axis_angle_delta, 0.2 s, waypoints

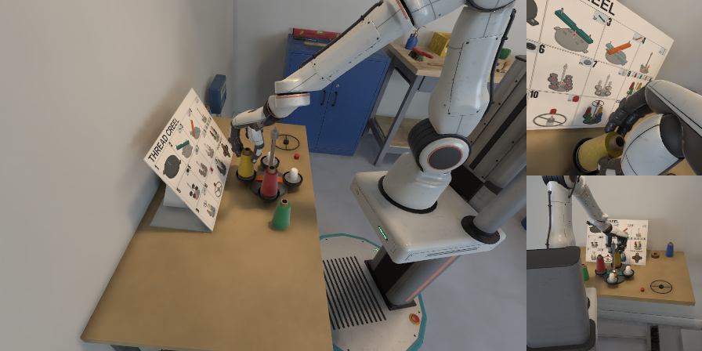R 523 -236 133, -2 -1 -100, 64 -77 0, 37, tips 21 35 176, 34 93 178, 9 93 178, -15 61 79, -31 59 72. Base. Camera 634 458 666, -18 -72 -66, -98 18 8

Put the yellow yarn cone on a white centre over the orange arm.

position: 0.0 0.0 0.0; gripper: 3.9; thumb: 0.0 -0.1 0.0; index: 0.0 0.2 0.0; middle: 0.0 0.2 0.0; ring: 0.0 0.0 0.0; little: 0.1 0.0 0.0
base: 0.0 0.0 0.0
